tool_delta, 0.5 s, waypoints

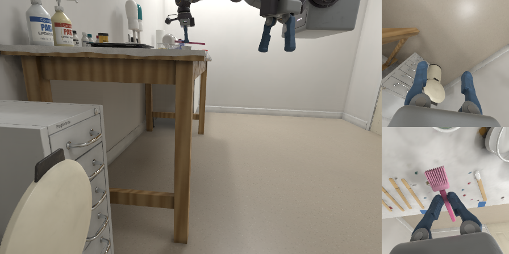R -24 -96 1191, 11 99 0, -1 0 100, 8. L 194 -39 559, 0 100 0, 43 0 -90, 66. Base. Camera 765, 1 28 96, 100 -3 0

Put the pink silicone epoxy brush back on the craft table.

R510502517500501500492 L500500500500500500500 B500500500
